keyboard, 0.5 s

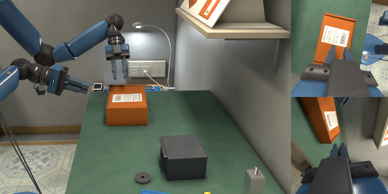R -210 398 1003, 95 31 5, 31 -95 1, 12. L -97 399 1141, 12 84 -53, -99 8 -11, 28. Base. Camera 542, 1 40 92, 100 -1 0

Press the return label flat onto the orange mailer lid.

L> a17 r17 w109 q5 l9
